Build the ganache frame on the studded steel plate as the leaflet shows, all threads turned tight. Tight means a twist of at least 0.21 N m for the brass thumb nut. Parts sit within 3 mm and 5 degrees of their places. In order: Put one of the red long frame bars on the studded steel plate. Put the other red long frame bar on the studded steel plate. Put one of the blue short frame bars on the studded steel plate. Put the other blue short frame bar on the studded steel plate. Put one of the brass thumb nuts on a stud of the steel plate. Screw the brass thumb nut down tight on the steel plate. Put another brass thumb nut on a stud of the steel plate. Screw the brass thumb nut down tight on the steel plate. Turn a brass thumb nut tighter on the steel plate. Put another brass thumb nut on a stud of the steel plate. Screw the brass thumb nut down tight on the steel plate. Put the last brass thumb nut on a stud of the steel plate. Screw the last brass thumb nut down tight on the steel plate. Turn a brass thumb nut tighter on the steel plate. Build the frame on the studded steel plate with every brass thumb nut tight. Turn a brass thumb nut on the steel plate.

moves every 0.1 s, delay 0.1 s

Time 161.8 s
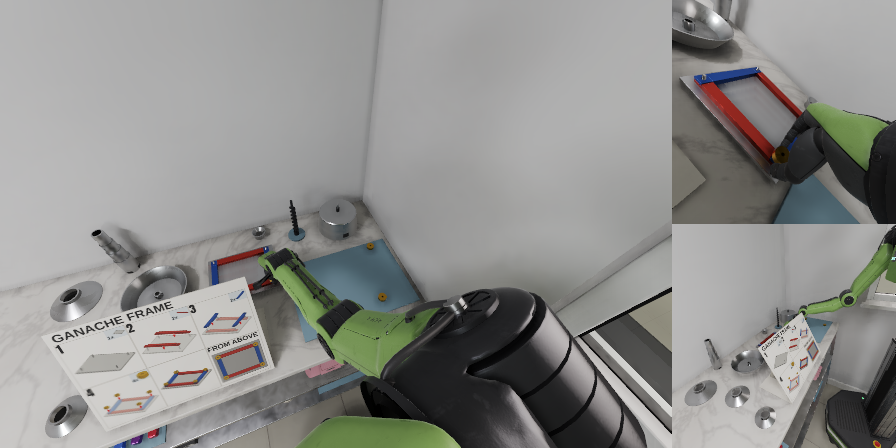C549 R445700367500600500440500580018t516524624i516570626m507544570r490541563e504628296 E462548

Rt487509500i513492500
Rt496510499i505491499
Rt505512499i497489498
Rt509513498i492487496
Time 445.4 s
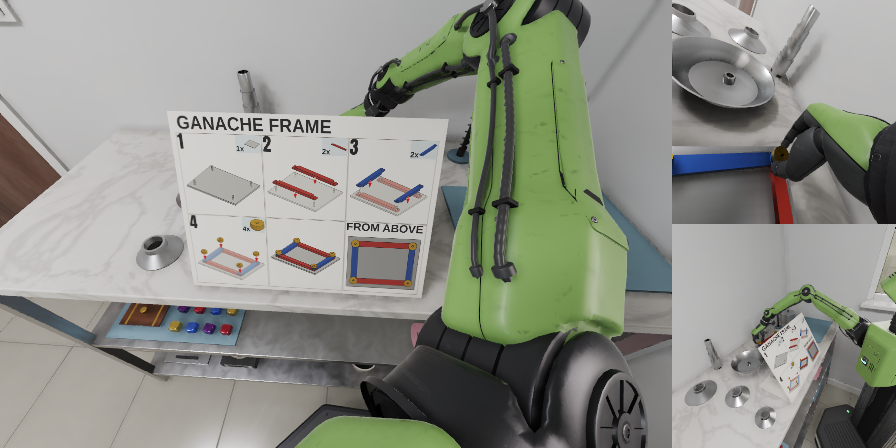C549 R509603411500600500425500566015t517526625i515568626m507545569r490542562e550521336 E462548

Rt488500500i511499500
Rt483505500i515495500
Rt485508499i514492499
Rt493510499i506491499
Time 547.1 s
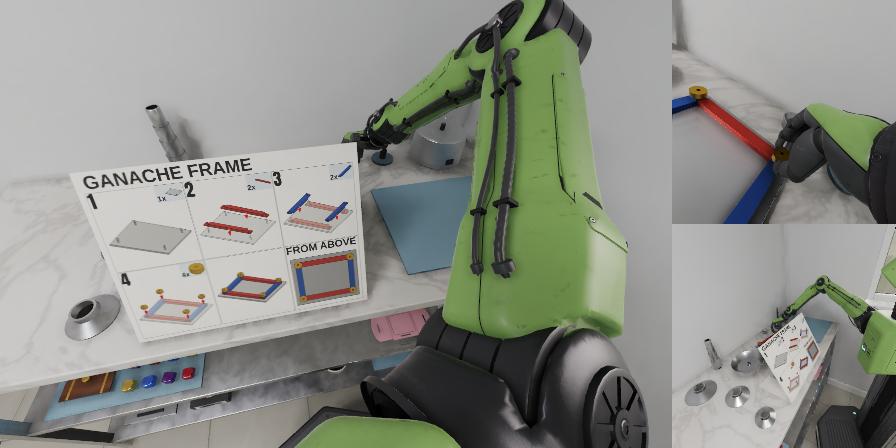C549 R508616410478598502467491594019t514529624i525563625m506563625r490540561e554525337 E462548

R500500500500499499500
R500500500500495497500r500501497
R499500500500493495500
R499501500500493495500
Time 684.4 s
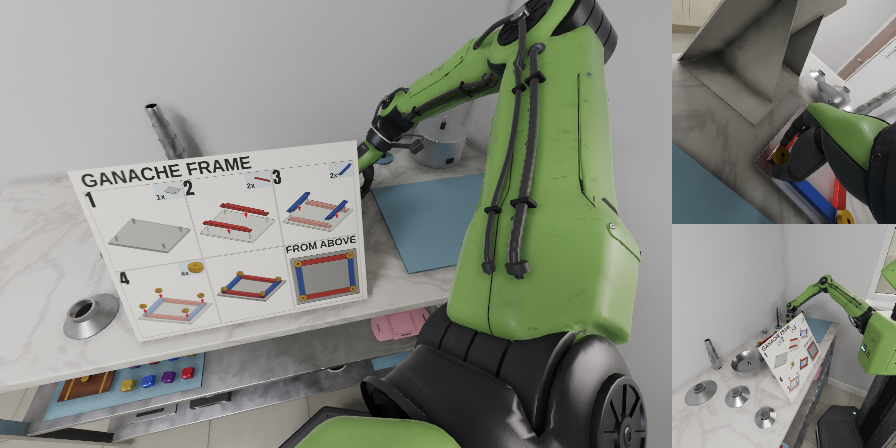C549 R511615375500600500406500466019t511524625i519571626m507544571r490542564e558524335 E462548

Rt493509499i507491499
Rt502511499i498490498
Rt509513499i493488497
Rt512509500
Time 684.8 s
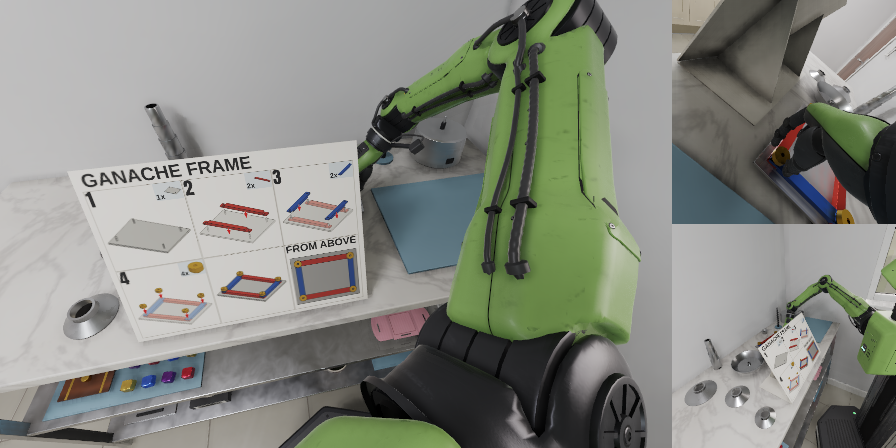C549 R511615375500600500406500466004t499533625i531560625m507544571r490542564e558524335 E462548

Rt511507500i495492498
Rt511507499i495492497
Rt511508498i494492497
Rt512509498i493492497
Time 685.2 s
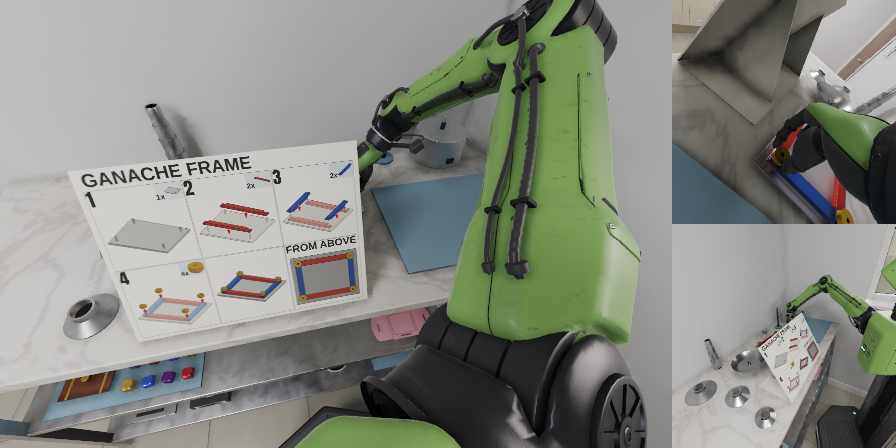C549 R511615375500600500406500466005t502533625i528560625m507544571r490542564e558524335 E462548

Rt513509497i493492496
Rt512510497i493491496
Rt511512496i494490496
Rt510513496
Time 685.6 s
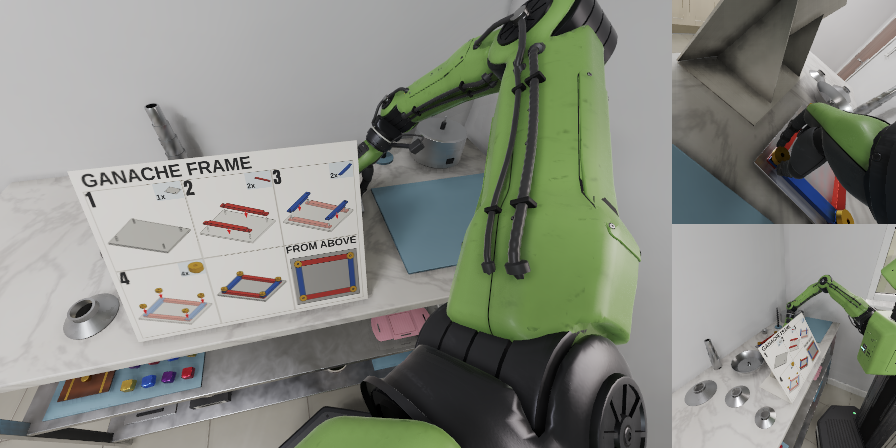C549 R511615375500600500406500466010t509529625i521564625m507544571r490542564e558524335 E462548

Rt504500500i496502500
Rt502497500i498504500
Rt501495500i499506500
Rt499496499i502504500
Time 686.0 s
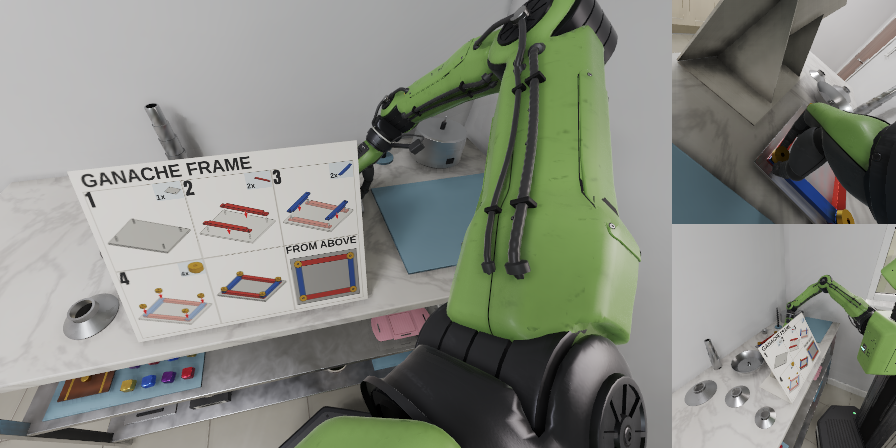C549 R511615375500600500406500466014t514527625i515567625m507544571r490542564e558524335 E462548

Rt493499499i508502500
Rt486504500i513497500
Rt484507500i515493500
Rt490509500i510492500
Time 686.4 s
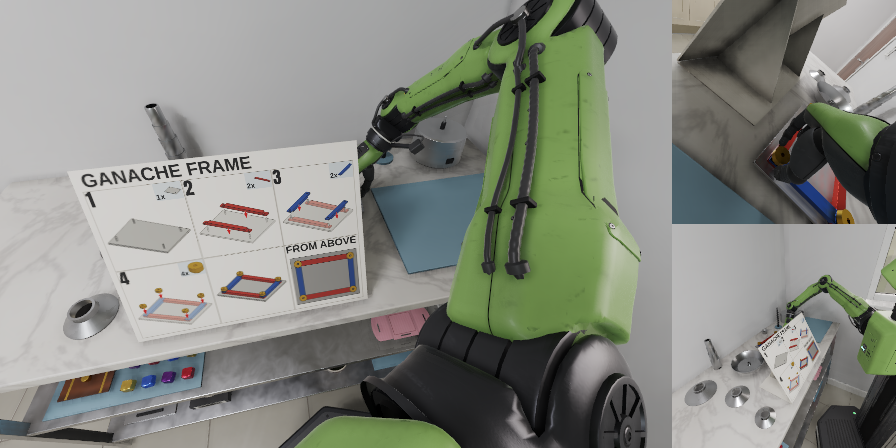C549 R511615375500600500406500466018t508524625i522570625m507544571r490542564e558524335 E462548

Rt499510500i502490499
Rt507513500i495488498
Rt510513499i492487497
Rt511508500i494492498
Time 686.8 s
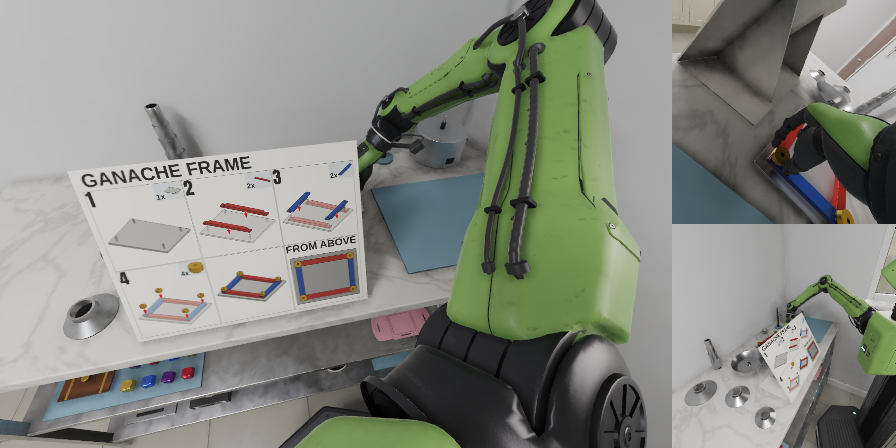C549 R511615375500600500406500466003t500534625i530559625m507544571r490542564e558524335 E462548

Rt511507499
Rt512507499i495492497
Rt512508498i494492496
Rt512509497i493492496
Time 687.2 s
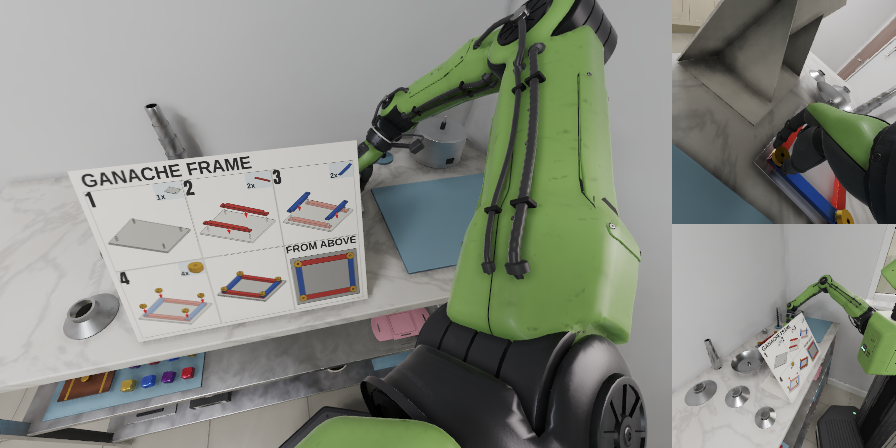C549 R511615375500600500406500466005t503532625i527560626m507544571r490542564e558524335 E462548

Rt513510497i493491496
Rt512511496i494490496
Rt511513496i495489496
Rt509514496
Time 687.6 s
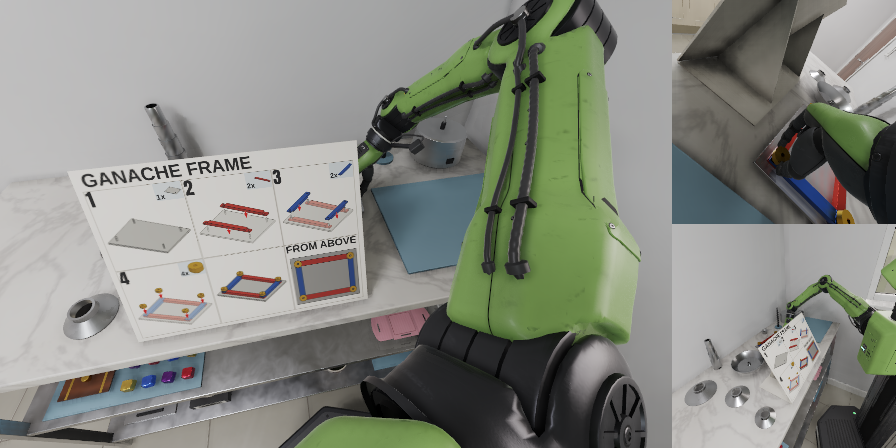C549 R511615375500600500406500466011t510528625i519564626m507544571r490542564e558524335 E462548

Rt503499500i498502500
Rt501496500i500505500
Rt499495500i500505500
Rt495497500i505503500
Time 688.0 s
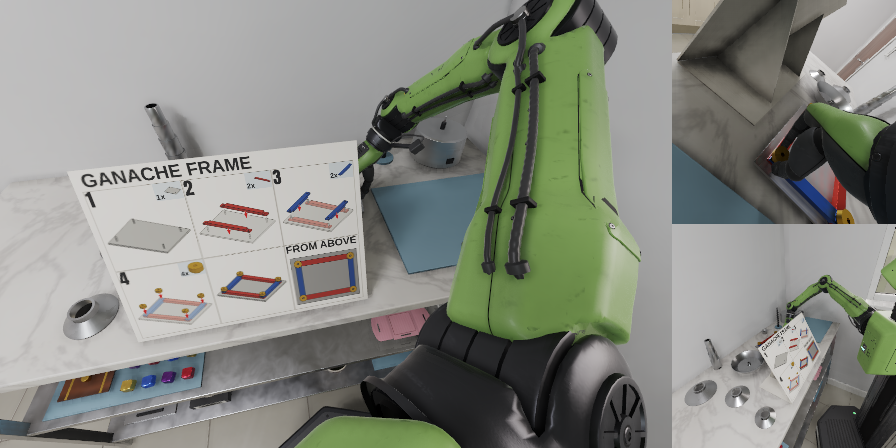C549 R511615375500600500406500466014t515526625i515567625m507544571r490542564e558524335 E462548

Rt488501500i511499500
Rt484506500i515495500
Rt486508499i513493500
Rt495510500i505492500
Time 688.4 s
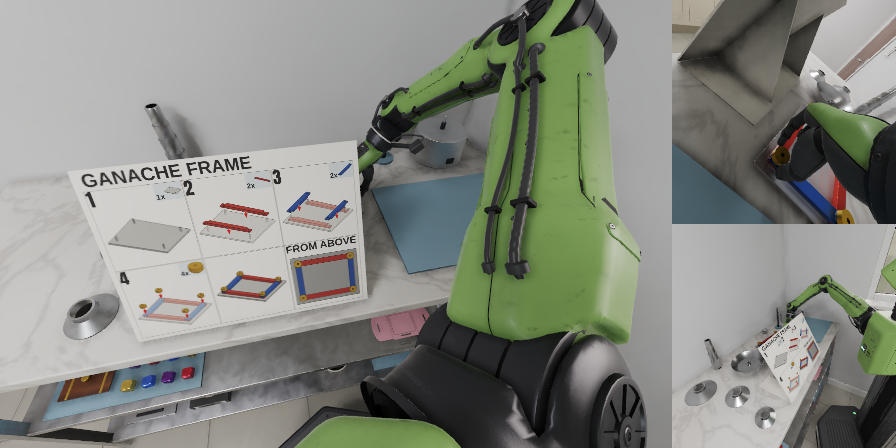C549 R511615375500600500406500466016t504525625i526568625m507544571r490542564e558524335 E462548

Rt504512499i497489498
Rt510513499i493487497
Rt511508500
Rt511507500i495492498
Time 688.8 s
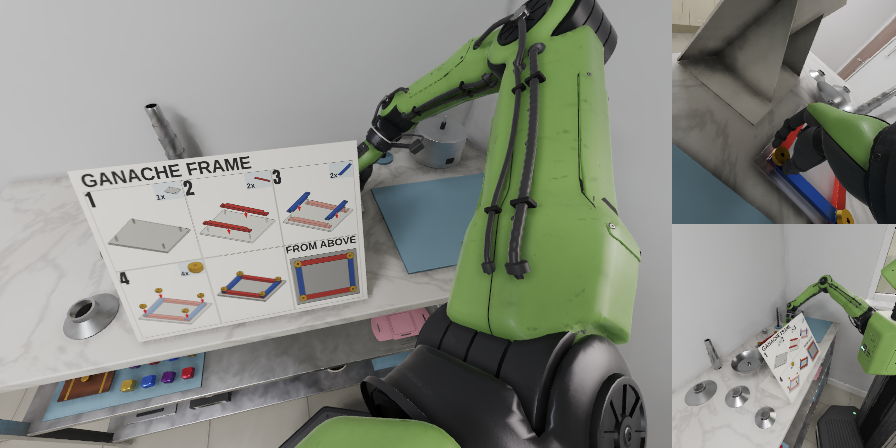C549 R511615375500600500406500466002t500535625i529560625m507544571r490542564e558524335 E462548

Rt511507499i494492497
Rt512508498
Rt512508497i493492496
Rt513509497i494492496
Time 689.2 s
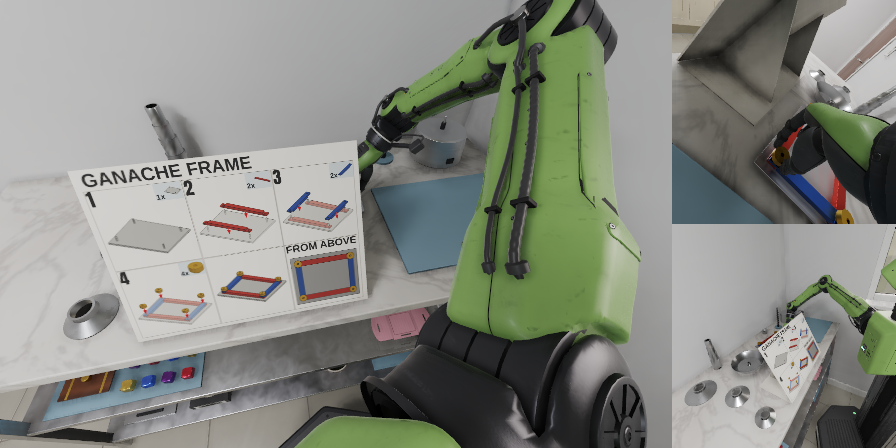C549 R511615375500600500406500466006t503532625i526561626m507544571r490542564e558524335 E462548

Rt512511497i493491496
R500500500t512512497i495490497
Ri496489497
Rt504500500i496501500
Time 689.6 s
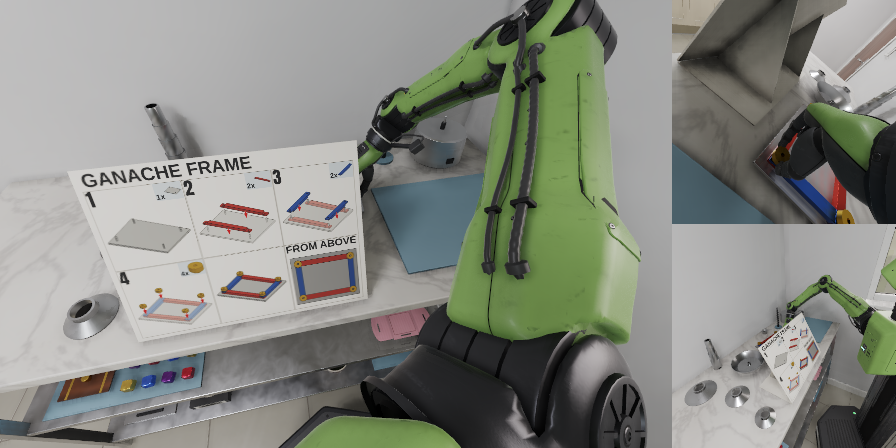C549 R511615375500600500406500466011t511528625i518565625m507544571r490542564e558524335 E462548

Rt502497500i498504500
Rt501495500i499505500
Rt498497500i503504500
Rt491500500i509501500
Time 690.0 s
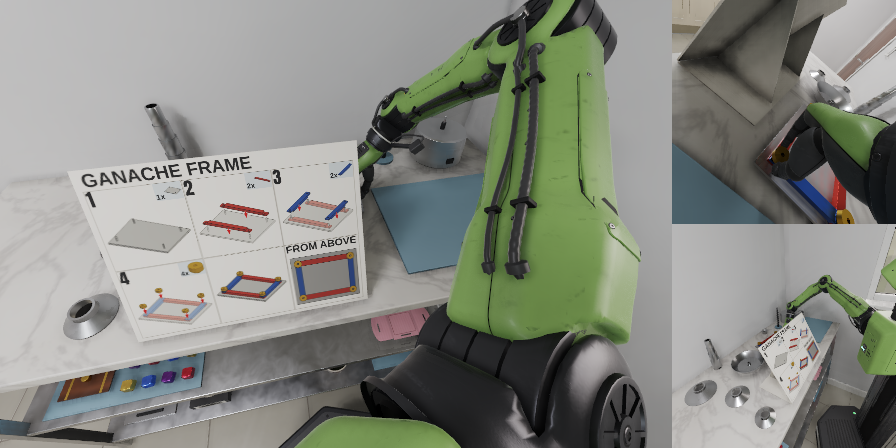C549 R511615375500600500406500466016t515525625i515569626m507544571r490542564e558524335 E462548

Rt485504500i514496500
Rt484508499i514493500
Rt491509499i508492499
Rt501511499i500490498
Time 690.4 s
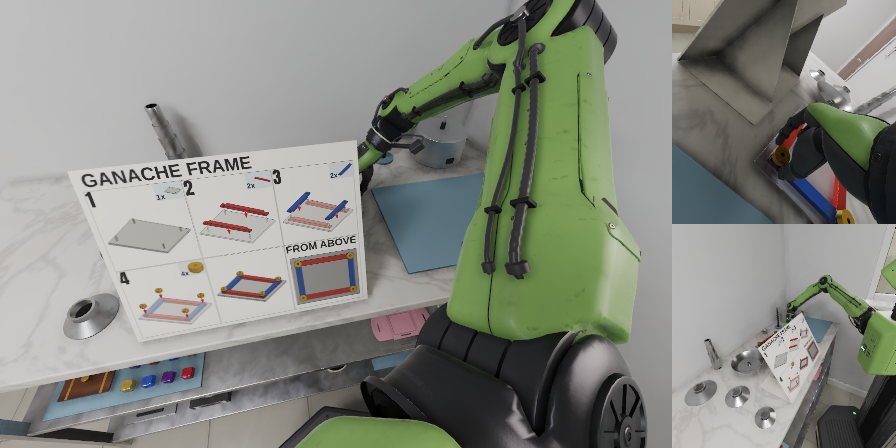C549 R511615375500600500406500466014t501527625i529567626m507544571r490542564e558524335 E462548

Rt509512499i495487497
Rt510512499i493487497
Rt511507500i495492498
Ri495492498
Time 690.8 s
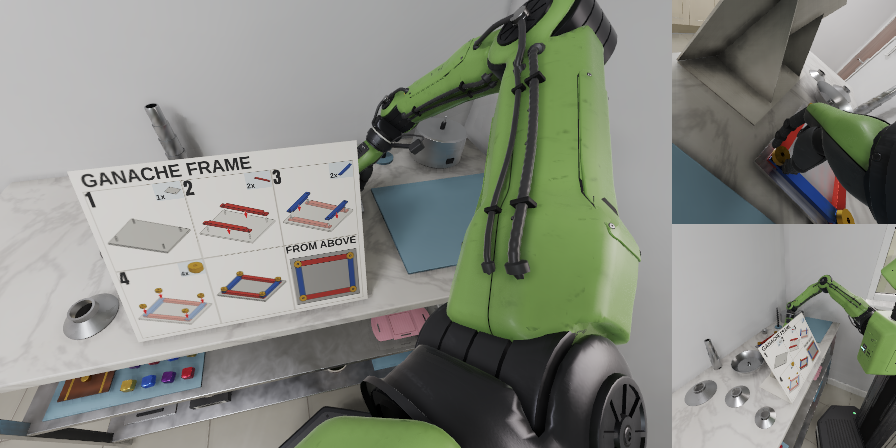C549 R511615375500600500406500466002t501535625i529559625m507544571r490542564e558524335 E462548

Rt511507499i494493497
Rt512508498i493493497
Rt513508497i493492496
Rt513510497i493491496
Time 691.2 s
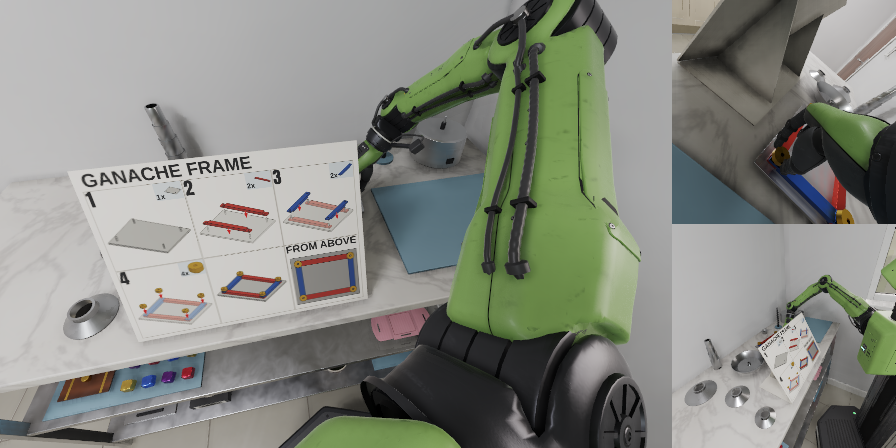C549 R511615375500600500406500466006t503532625i525562626m507544571r490542564e558524335 E462548

Rt513511496i494490496
hold
Rt509513496i498489497
Rt503498500i498503500
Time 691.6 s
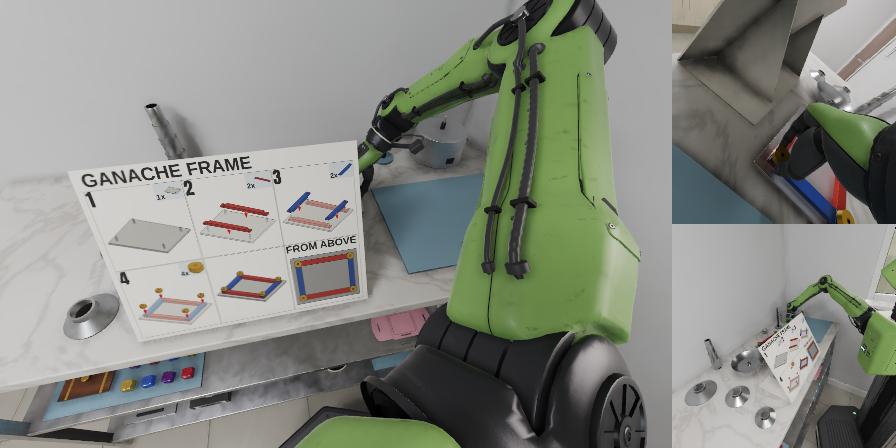C549 R511615375500600500406500466012t513528625i517565625m507544571r490542564e558524335 E462548

Rt502495500i499506500
Rt499495500i501505500
Rt493498500i506503500
Rt487503500i512498500
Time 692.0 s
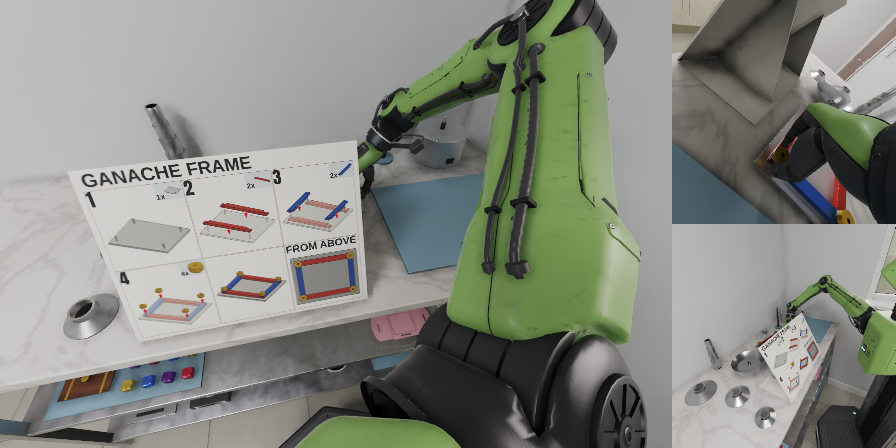C549 R511615375500600500406500466018t515524625i515570625m507544571r490542564e558524335 E462548

Rt484507500i515494500
Rt488509500i511492500
Rt497510500i504491499
Rt506512499i496488498
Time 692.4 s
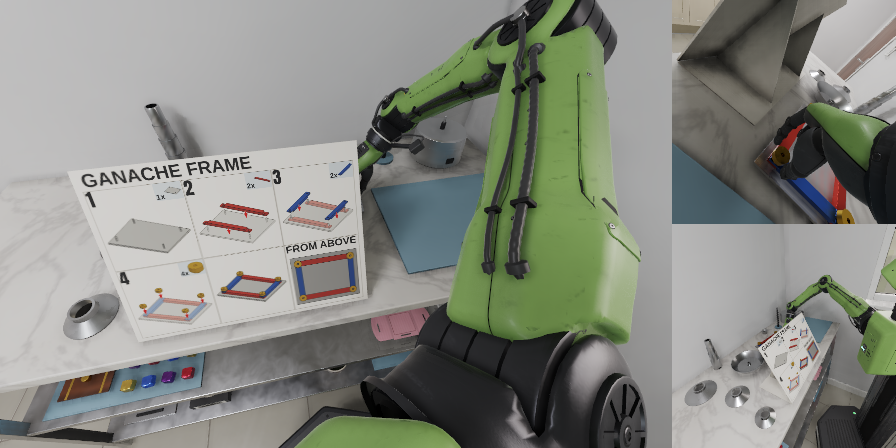C549 R511615375500600500406500466011t499529625i531565626m507544571r490542564e558524335 E462548

Rt511513499i493487497
Rt511508500i494491498
hold
Rt511507499i494493497
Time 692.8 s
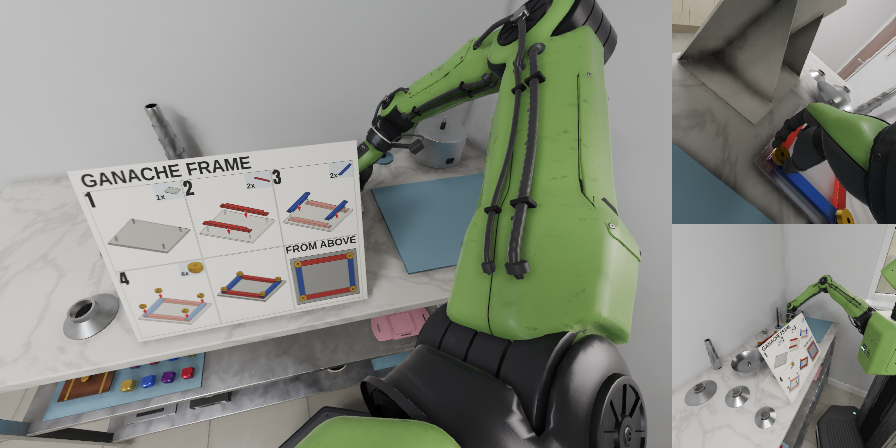C549 R511615375500600500406500466002t501535625i529559625m507544571r490542564e558524335 E462548

Rt512508498i494493496
Rt513508497i493493496
Rt513509497i494492497
Rt512510497i493491497
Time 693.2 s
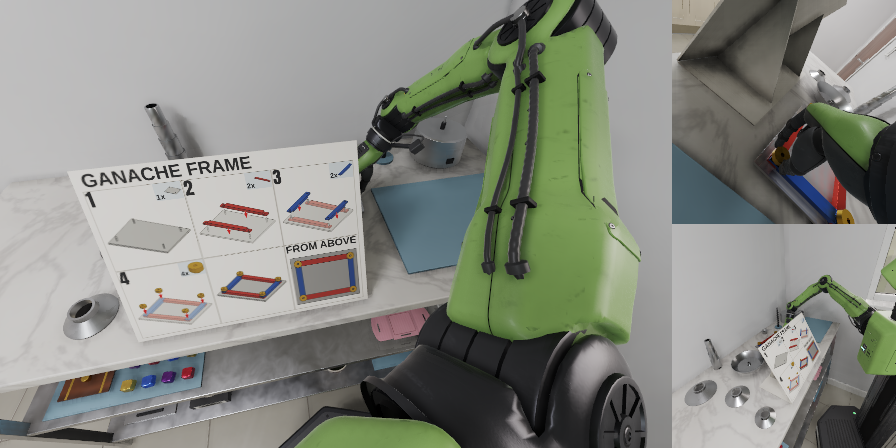C549 R511615375500600500406500466007t505531625i525562625m507544571r490542564e558524335 E462548

Rt511512497
Ri496489497
Rt504499500i497502500
Rt502496499i498505500
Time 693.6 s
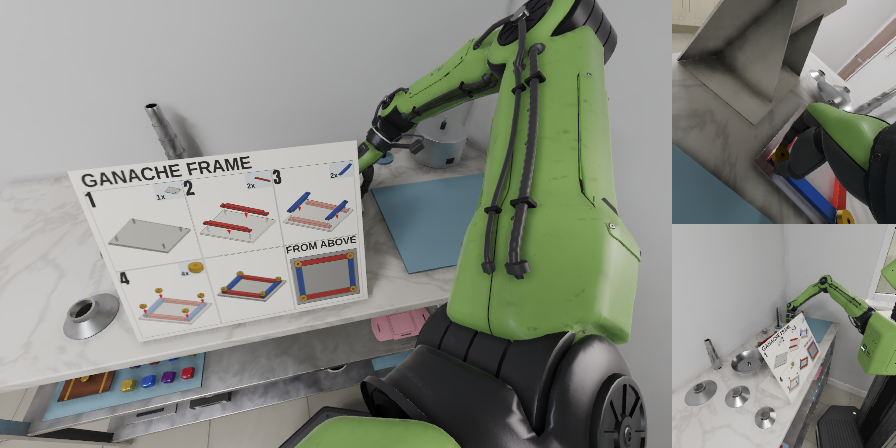C549 R511615375500600500406500466011t513528625i516565625m507544571r490542564e558524335 E462548

Rt501495499i500506500
Rt496497500i504504500
Rt490500500i511500500
Rt485505500i515495500
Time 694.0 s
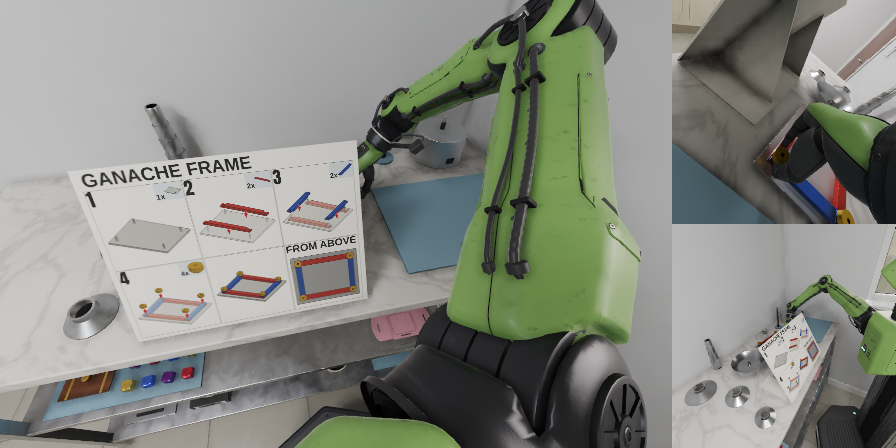C549 R511615375500600500406500466019t514524625i516571626m507544571r490542564e558524335 E462548

Rt486508500i514492500
Rt493509500i506491500
Rt502511500i498489499
Rt509514499i493487497
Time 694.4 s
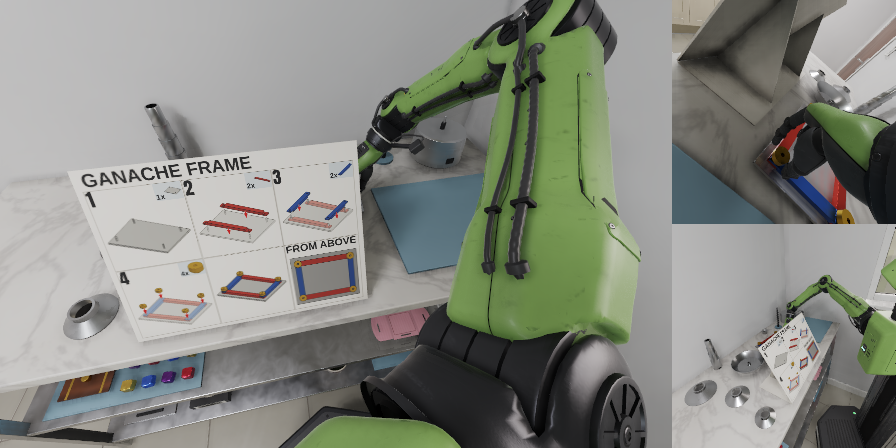C549 R511615375500600500406500466009t498530625i532564626m507544571r490542564e558524335 E462548

Rt512509500i494490497
Ri495492497
Rt511507499i494493497
Rt511508498
